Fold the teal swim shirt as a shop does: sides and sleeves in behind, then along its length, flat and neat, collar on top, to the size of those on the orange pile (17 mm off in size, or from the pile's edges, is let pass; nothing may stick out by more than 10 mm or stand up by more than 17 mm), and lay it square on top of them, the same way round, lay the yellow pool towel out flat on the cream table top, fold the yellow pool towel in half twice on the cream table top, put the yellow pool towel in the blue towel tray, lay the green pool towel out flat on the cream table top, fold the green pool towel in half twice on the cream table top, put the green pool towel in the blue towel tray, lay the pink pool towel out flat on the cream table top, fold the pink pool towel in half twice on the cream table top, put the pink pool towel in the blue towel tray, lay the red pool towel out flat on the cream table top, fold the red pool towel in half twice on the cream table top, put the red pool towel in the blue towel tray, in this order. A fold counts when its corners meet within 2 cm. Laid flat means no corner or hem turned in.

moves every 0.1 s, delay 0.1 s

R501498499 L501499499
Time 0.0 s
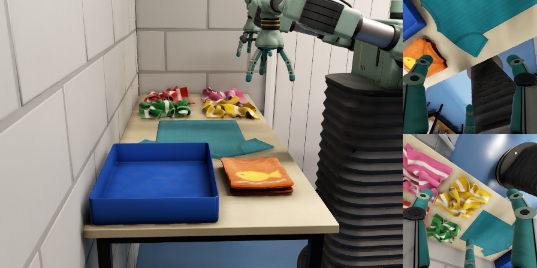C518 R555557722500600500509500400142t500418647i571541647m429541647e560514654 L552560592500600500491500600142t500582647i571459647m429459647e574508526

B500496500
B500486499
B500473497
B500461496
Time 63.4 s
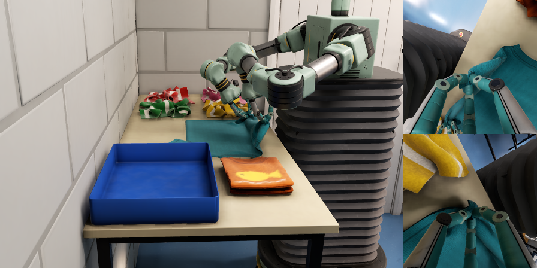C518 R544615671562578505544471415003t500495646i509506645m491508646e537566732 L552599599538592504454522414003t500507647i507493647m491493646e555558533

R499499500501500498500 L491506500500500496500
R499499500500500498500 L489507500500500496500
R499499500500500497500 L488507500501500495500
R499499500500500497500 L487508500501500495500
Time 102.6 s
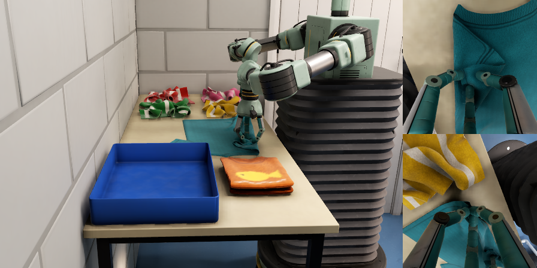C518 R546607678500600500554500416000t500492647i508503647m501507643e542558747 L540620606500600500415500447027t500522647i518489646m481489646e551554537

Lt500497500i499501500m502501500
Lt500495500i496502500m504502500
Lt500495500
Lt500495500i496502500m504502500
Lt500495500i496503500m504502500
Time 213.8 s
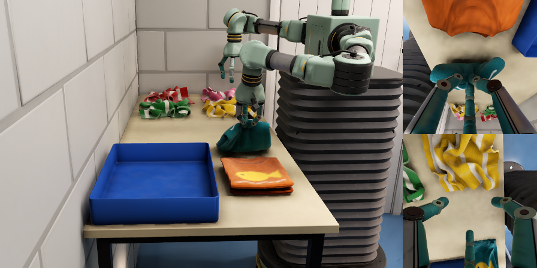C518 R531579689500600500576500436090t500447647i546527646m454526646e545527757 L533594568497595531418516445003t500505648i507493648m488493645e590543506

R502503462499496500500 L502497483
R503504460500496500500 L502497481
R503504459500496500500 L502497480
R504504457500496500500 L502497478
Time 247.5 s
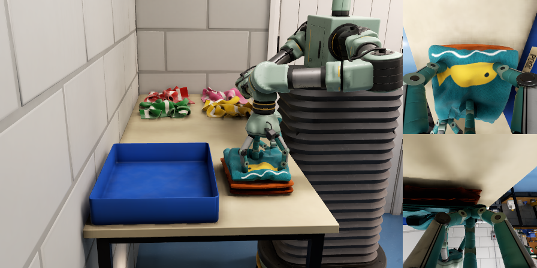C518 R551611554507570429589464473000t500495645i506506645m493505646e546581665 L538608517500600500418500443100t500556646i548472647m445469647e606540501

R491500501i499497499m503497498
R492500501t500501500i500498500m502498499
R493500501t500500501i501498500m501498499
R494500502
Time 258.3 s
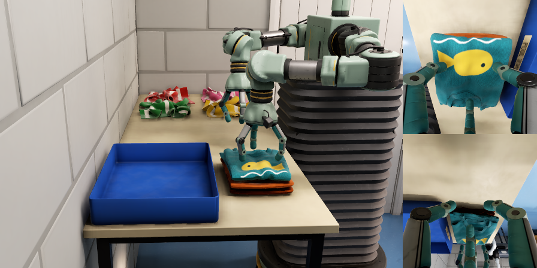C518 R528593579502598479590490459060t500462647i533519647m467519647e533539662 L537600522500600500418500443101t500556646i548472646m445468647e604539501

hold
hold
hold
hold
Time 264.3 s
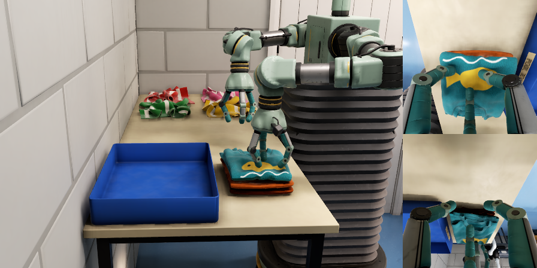C518 R528593579502598479590490459060t500462647i533519647m467519647e533539662 L541603513500600500418500443046t500527647i534481646m476486646e610538500

hold
hold
hold
hold
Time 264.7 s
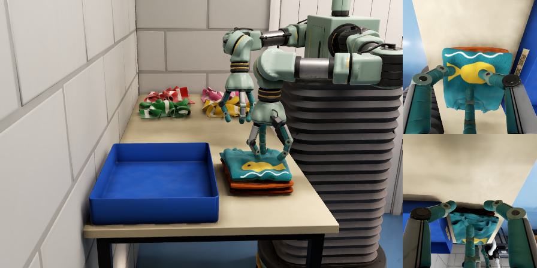C518 R528593580502598479590490459060t500462647i533519647m467519647e533539662 L541599515500600500418500443046t500527647i534481646m476486646e610537500

B498498500
B491491500
B481480499
B472470498
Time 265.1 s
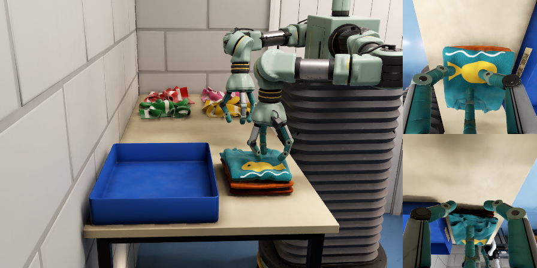C518 R530594581502598480590489459060t500462647i533519647m467519647e534539664 L542600516501600501418501443046t500527647i534481646m476486646e611537502

B469467498
B472471499
B481480499
hold
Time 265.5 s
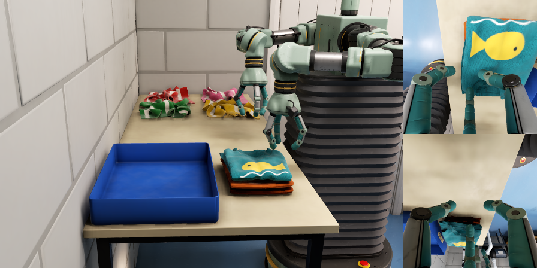C518 R543592598501598478590490458060t500462647i533519647m467519647e545539678 L555597533499600500418499443046t500527647i534481646m476486646e622537515

hold
hold
hold
hold
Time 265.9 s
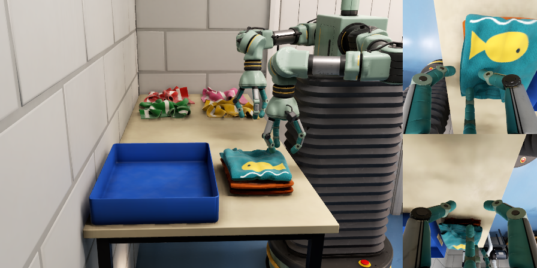C518 R541594596502598480590489458060t500462647i533519647m467519647e548540679 L553600531501600501418501443046t500527647i534481646m476486646e623537517

hold
hold
hold
hold
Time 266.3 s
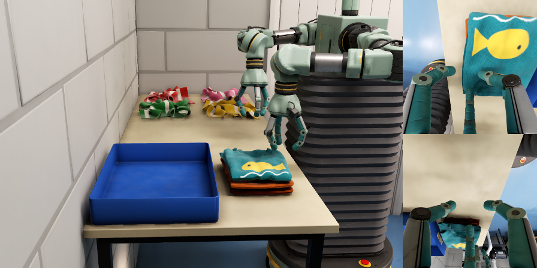C518 R543593597501598479590490458060t500462647i533519647m467519647e547539680 L554598532500600500418500443046t500527647i534481646m476486646e623537517

hold
hold
hold
hold
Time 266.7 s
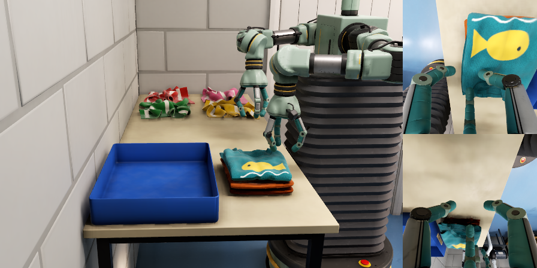C518 R542593597501598479590490458060t500462647i533519647m467519647e547539680 L554599532500600500418500443046t500527647i534481646m476486646e623537517

R501496506501500500500t500502500i498499500m502498500 L500495506t500498500i498501500m501501500
R502493511503500500500t500511500i490494500m510494500 L499491512500501500500t500497500i491505500m503502500
R502490517505500500500t500512500i489494500m511494500 L499487518i490505500
R503487521506500501500t500509500i493496500m507496500 L498483523t500499500i490506500
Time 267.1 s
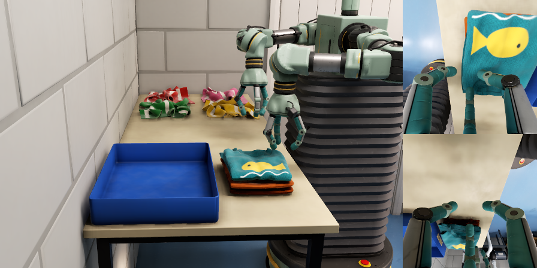C518 R542592599501598481590490458049t500468647i528516647m472516647e547539680 L554598534500600500417500444041t500525647i530483647m478487646e623537517

R502486524507501501500t500509497i488493495m512493495 L498481527500502500500t500496499i497502499m504502499
R503484527507501501500t500503500i497498500m503498500 L498480530t500488495i488507494m515508493
R503484530508501500500t500510497i487492495m513492495 L498479533500502500500t500499500i498501500m501500500
R503483532508501500500t500499501i502501502m498501502 L497478536500502500500t500495498i489506497m508504497
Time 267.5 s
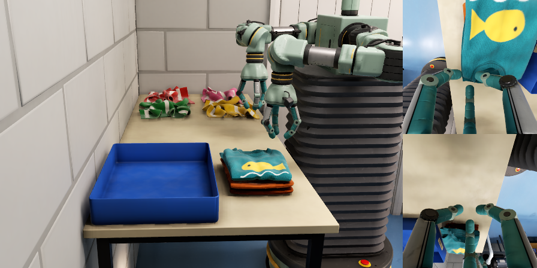C518 R543588606500599488590494457028t500477645i519511645m481511645e546534683 L553592542500600500416500445022t500517644i520489644m486492643e620537518

R504483535508501500500t500498501 L497478539500502500500t500508503i502498503m492496504
R504483538508501500500 L497479542500502500500
R504485541507501500500 L497481545500503500500t500506502
R504486542505501500500 L497483547500503500500
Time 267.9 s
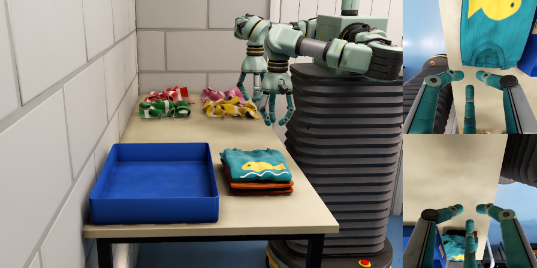C518 R544583617500600496589498455030t500477646i520511646m480511646e544527689 L552586554500600500415500447029t500523646i519489646m481489646e614536519

R504488545503501500500 L498485550500503500500
R504490546502502500500 L498486552500503500500
R504491549501502500500 L499487555500503500500
R504491550500503500500 L500488556500503500500
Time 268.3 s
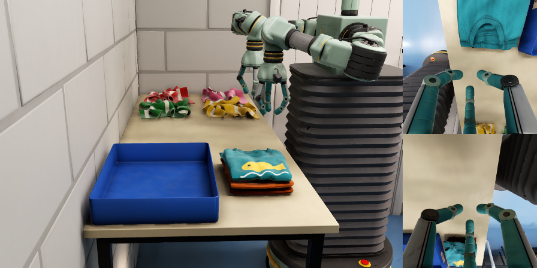C518 R545580631500600500589500454031t500476646i520512646m480512646e541524700 L551581569500600500413500450032t500524647i520488646m480488647e603536523

R504491552500503500500 L501489558500503500500
R504492553500503500500 L502489559500503500500
R504493553500503500500e500502550 L503490561500503500500
R504493554501503500500 L503491561500503500500
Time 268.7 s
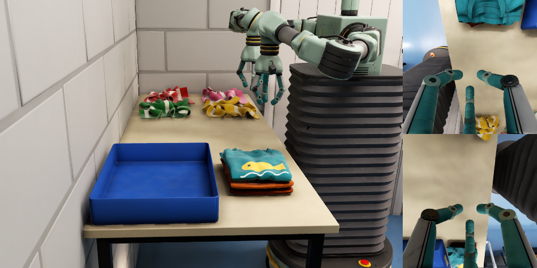C518 R546577647500600499587500451031t500476646i520512646m480512646e540522715 L551578588500600500412499453032t500524647i520488646m480488647e589537529

R504494554501503500500 L503492562500503500500
R504495554501504500500 L504493561
R504496553 L504495561500503500500
R504497552500503500500 L504496560
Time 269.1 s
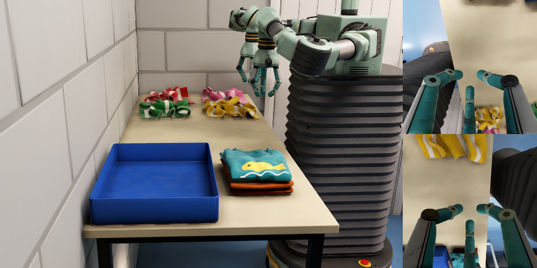C518 R547576664500600500585500448031t500476646i520512646m480512646e541522732 L551576607500600499410499455032t500524647i520488646m480488647e573537541

R505497551500503500500 L503497559501503500500
R505498550500503500500 L503498558501503500500
R505499549500503499500 L503499556
R505500547500503499500 L503500554500503500500
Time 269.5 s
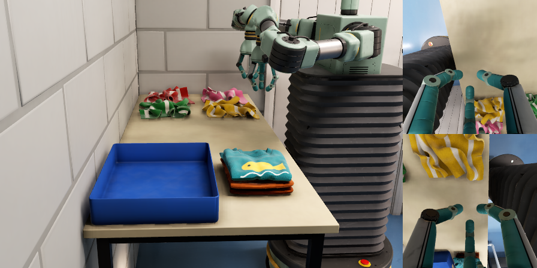C518 R548575680499600500584500445031t500476646i520512646m480512646e546522748 L552575625500600500409500458032t500524647i520488646m480488647e560537557

R504501546 L503500551
R504501543501502500500 L503500549500503500500
R504501541501502500500 L503501547
R505501538501502500500 L502501544501502500500e486496542
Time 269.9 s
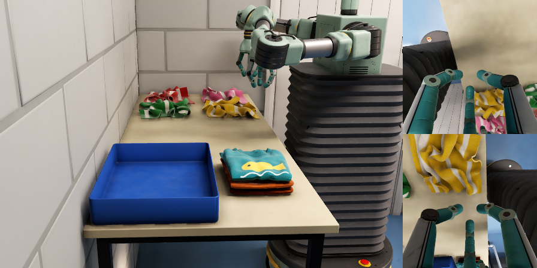C518 R549576695500600500582500443031t500476646i520512646m480512646e553523763 L553576642500600499408500461032t500524647i520488646m480488647e551537574

R504502536500502500500 L502502541501502500500
R504502533500502500500 L502502538
R504503530 L503503534500502500500
R504502527 L502502531
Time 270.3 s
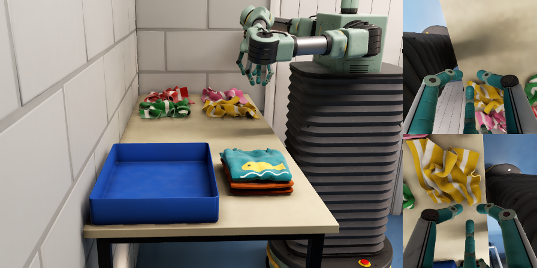C518 R550577706500600499581500441031t500476646i520512646m480512646e561523774 L553577655500600500407500463032t500524647i520488646m480488647e547536587

R503501523501501500500 L502501526
R503501519 L501501521501501500500
R502500512 L502501514
R502499506500501500500
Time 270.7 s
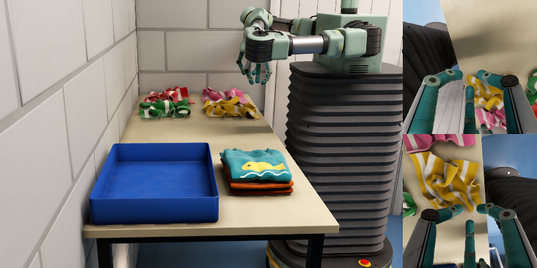C518 R550578714500600500580500440031t500476646i520512646m480512646e567524781 L553578664500600500407500464032t500524647i520488646m480488647e546536596

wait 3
R501499499
hold
R501499498 L501499498
R501499497
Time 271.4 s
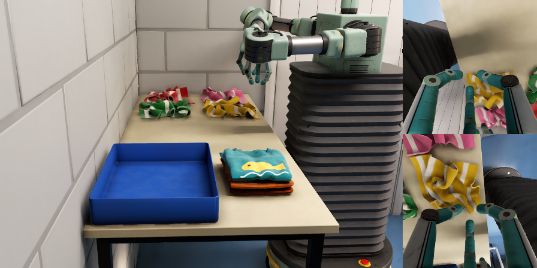C518 R551578715500600500580500440031t500476646i520512646m480512646e568524783 L554578665500600500407500464032t500524647i520488646m480488647e545537598

L501499497
hold
hold
hold
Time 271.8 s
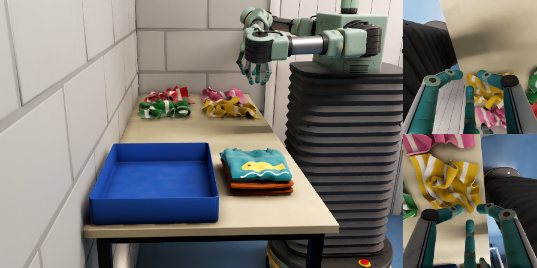C518 R550578715500600500580500440031t500476646i520512646m480512646e568524782 L554578665500600500407500464032t500524647i520488646m480488647e545537597

hold
Re497513498
Re495523496
Re494533495 Le500500498
Re494536494
Re494537493
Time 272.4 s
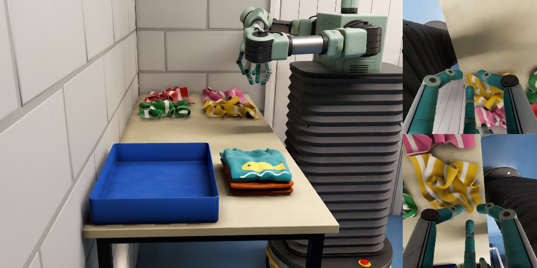C518 R551578715500600500580500440031t500476646i520512646m480512646e567530782 L554578665500600500407500464032t500524647i520488646m480488647e545537597

R501499499e494535491
Re494533489
Re495531490
Re495528488
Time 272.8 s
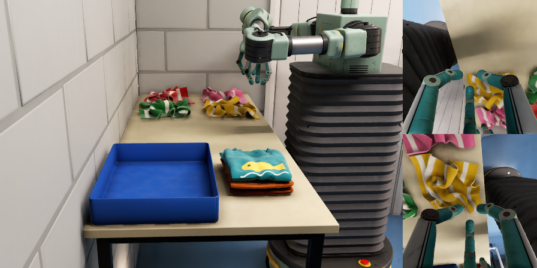C518 R550578715500600500580500440031t500476646i520512646m480512646e565541779 L554578665500600500407500464032t500524647i520488646m480488647e545537597

Re496525490
Re496522489
hold
hold
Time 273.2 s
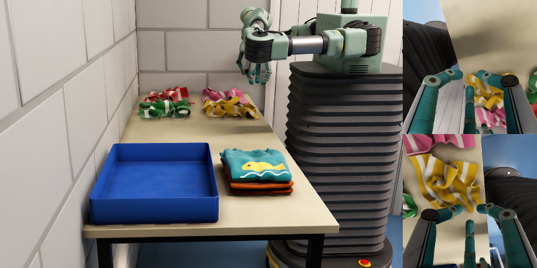C518 R550578715500600500580500440031t500476646i520512646m480512646e564549776 L554578665500600500407500464032t500524647i520488646m480488647e545537597

hold
hold
hold
R502501503 L502501505
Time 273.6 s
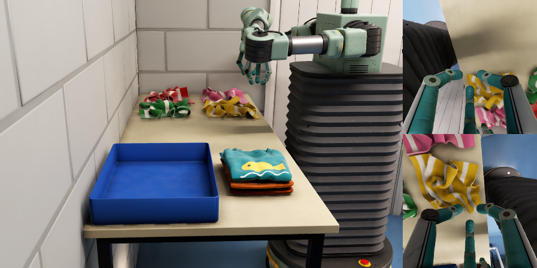C518 R550578715500600500580500440031t500476646i520512646m480512646e564551775 L554578665500600500407500464032t500524647i520488646m480488647e545537597

R503504508 L502503512
R505508514500501501500 L503507519
R506512518500502501500e520504519 L503510525500501501500
R507515521e524503523 L504514528
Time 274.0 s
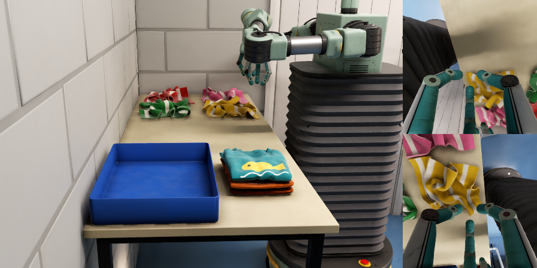C518 R551580717500600500579500439031t500476646i520512646m480512646e566552777 L554580669500600500407500464032t500524647i520488646m480488647e545537600

R507518522501502500500e526503524 L504517530
R508521522e528503524 L504520530500501500500
R508523522e529501523 L505522530
R508525520500501500500e530502522 L505524528
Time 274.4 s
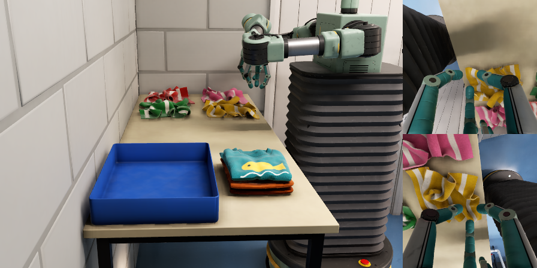C518 R553586725500600500578500438031t500476646i520512646m480512646e574553784 L555585678500600500406500466032t500524647i520488646m480488647e545540610

R507526518e529502521 L506526525
R507527516e526501517 L506527522
R506527514 L506529519
R506526511 L505528515e504514514
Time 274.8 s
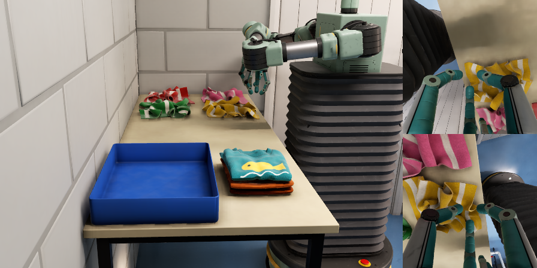C518 R555595731500600500578500437031t500476646i520512646m480512646e583553791 L556594687500600499406500466032t500524647i520488646m480488647e546546618

R505524509 L505527512
R504521506 L505524509
R503518505 L504520506
L503513504
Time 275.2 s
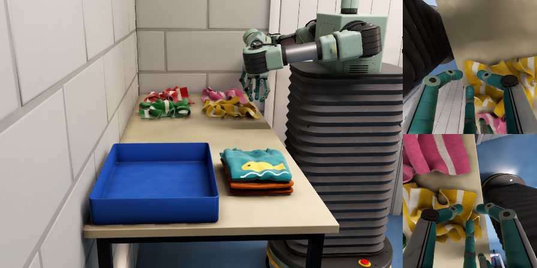C518 R556603734500600500578500437031t500476646i520512646m480512646e589555794 L558603691500600500406500466032t500524647i520488646m480488647e548551622

R502506501
L502502500
hold
hold
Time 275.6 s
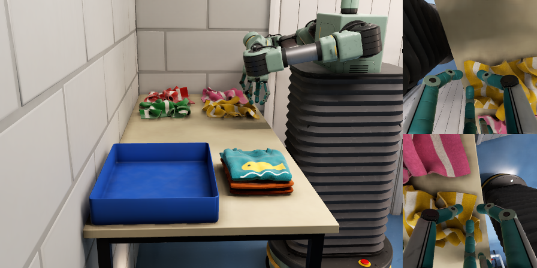C518 R556606735500600500578500437031t500476646i520512646m480512646e591557795 L558606692500600500406500466032t500524647i520488646m480488647e548553623

hold
R501501499 L501502499
R501504499 L500505499
R500509498500499500500 L500509500
R500512498500498500500 L500512500500501500500
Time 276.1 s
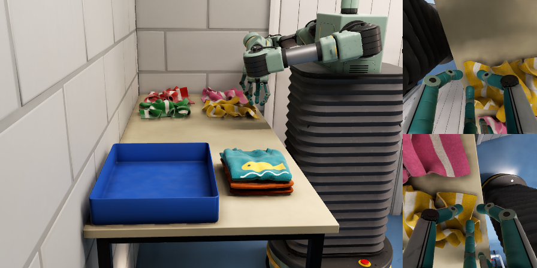C518 R557607735500600500578500437031t500476646i520512646m480512646e591557795 L558607692500600500406500466032t500524647i520488646m480488647e548554622

R500514498500497500500 L500514500
R500516498 L500516500e502506501
R500517498500497501500 L499517500e502505501
R500518498 L499518500500501501500e501503500
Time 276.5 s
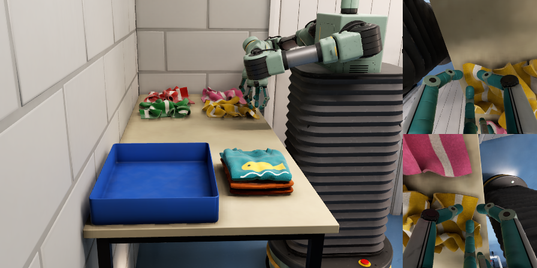C518 R556612734500600500579500439031t500476646i520512646m480512646e591559794 L558612692500600500406500467032t500524647i520488646m480488647e549556623

R500517498500497500500 L499517500
R500516498 L500516500
R501513498500498500500 L500513501
R501510498 L500510500
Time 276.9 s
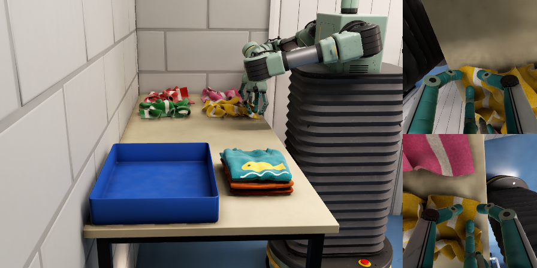C518 R556617734500600500581500441031t500476646i520512646m480512646e592562794 L557617692500600500405499467032t500524647i520488646m480488647e550558623

L501506500
hold
hold
hold
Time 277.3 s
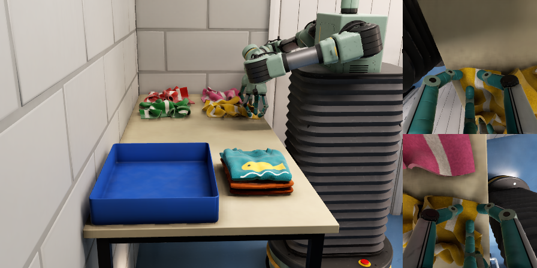C518 R556620734500600500582500442031t500476646i520512646m480512646e593563793 L557620692499600500405499467032t500524647i520488646m480488647e550559623

hold
R501500500 L501499499
L501500499
R501501500 L501501499
R501502499 L501502499
R501502499 L501502499
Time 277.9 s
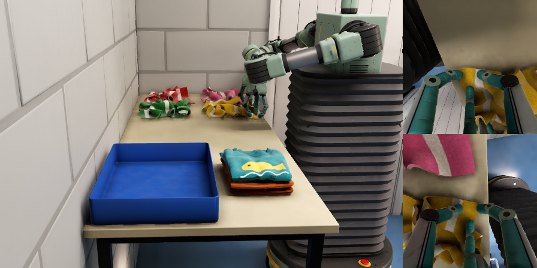C518 R556620734500600500582500442031t500476646i520512646m480512646e593563793 L557620692499600500405499467032t500524647i520488646m480488647e550560623

R501502499 L500502499
R501502499 L500502499
R501502499m499500500 L501503499
hold
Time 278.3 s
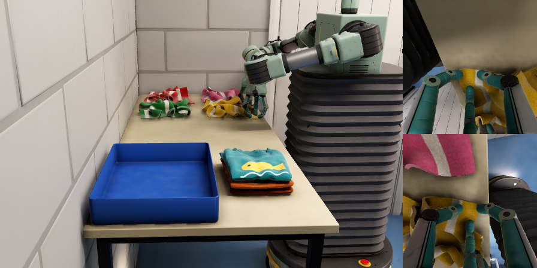C518 R556621734500600500582500442031t500476646i520512646m480512646e593564793 L557621692499600500405499467032t500524647i520488646m480488647e550560623

hold
Lm499499500
Rm499501501
Rt500499501 Li501500501
Ri501501501 Lm499499501
Rm498501501
hold
hold
Ri501501500
R501501499500499500500t500498500 Lm499499501
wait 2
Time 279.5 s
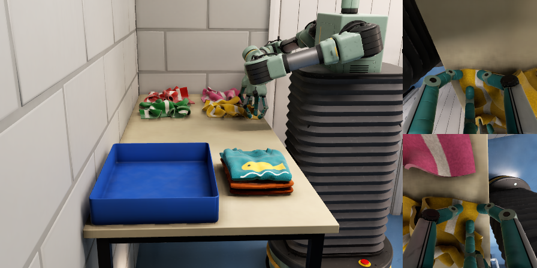C518 R556621734499600500582500442031t500477647i521512646m480512646e593564793 L557621692499600500405499467032t500524647i520488647m479488646e550561623

Rm497501501
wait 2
Rt500504501i497498501m503498501 Lt500495500i496503500m504502500
R500500499500501499500i496498500m504498500 L500501500
Rt500504500 L499501500t500495500i496503500
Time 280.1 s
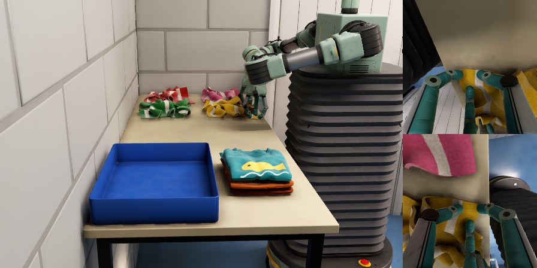C518 R556621734499600500582501443030t500477647i520511647m480512647e593564793 L557621692499600500405499467029t500522647i519489647m480489646e550561623

R499501498t500506500i495497500m505497500 Lt500495500i496502500m504502500
Rt500506500i496497500m504497500 L499501500t500495500i496502500m504502500
R499501498i496497500m504497500 L499501501t500495500i496502500m503503500
Rt500505500i495497500m504497500 Lt500495500i495503500m504503500
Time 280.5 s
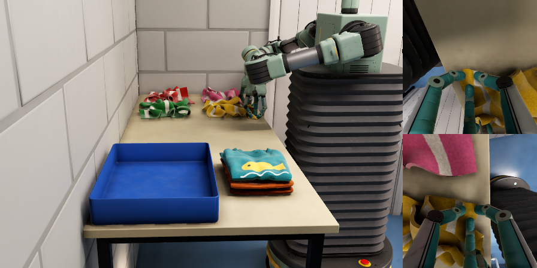C518 R555621734500600500581500442018t500484647i515509647m485509647e592564793 L557621693499600500405499467020t500517647i515491647m484490647e550561623

R499501498t500506500i495497500m504497500 L499501501t500494500i495503500m504503500
Ri495498500m504497500 Lt500494500i495503500m504503500
Rt500506500i494497500m505497500 Lt500495499i494503499m500501499
Rt500506499i494497499m505497499 Lt500492496i489506494m509506495
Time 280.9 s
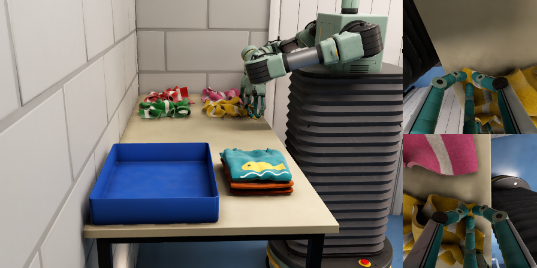C518 R555621733500600500581500442010t500489647i512506648m489507647e592564793 L556621693499600500405499468014t500512648i514492648m486491647e550560624

Rt500502499i498499499m506496499 L500502499t500480488i473515481m525515483
R501501499m506496499 L500501499t500470479i462522466m536521469
Rm505497499 Lt500468476i461523461m536522465
Rm506496499 Lm533522467
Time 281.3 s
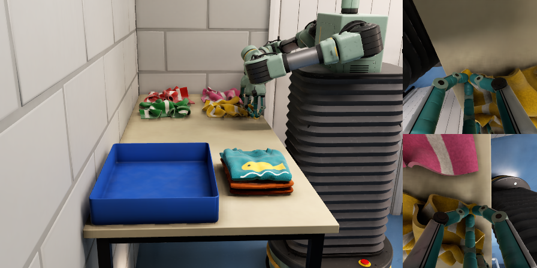C518 R555621733500600500581500442007t500489647i512506648m492505648e592564792 L556621693499600500405499468004t500508645i509494646m493493644e551560624

Rt500514493i482490489m516490489 Lt500470477i463522463m531522468
Rt500526484i468482475m530483474 Lm530522469
Rt500534474i459477460m537478458 L500502499
Rm535480461
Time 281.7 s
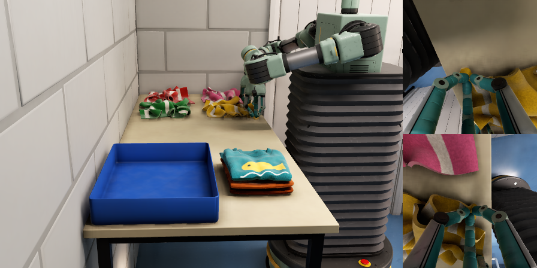C518 R554621733500600500581500442000t500492646i511506647m497501645e592564792 L556621693499600500405499467002t500508645i509495646m501492641e550560624

Rt500532475m533481463 Lm520521476
Rt500531476i460478461m532482465
L501500499m520520476
hold
